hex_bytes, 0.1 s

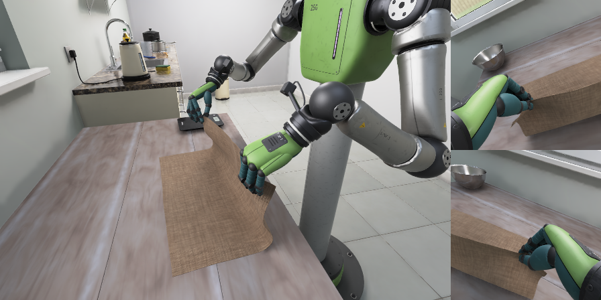R -94 311 820, 6 91 -42, -95 -8 -31, 0, tips 15 39 125, 21 49 125, 5 48 127, -12 65 121, -28 49 110. L 44 310 436, -18 96 23, 93 8 37, 0, tips 17 -43 126, 24 -52 126, 4 -48 126, -13 -47 122, -28 -49 109. Camera 472, -2 47 88, 100 4 0

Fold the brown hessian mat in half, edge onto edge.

7B88B486389B7FF839FFF8008008008008008008008008008008008008008008008036E688272C80E842FFF800800800800800800800800800800800800800800800
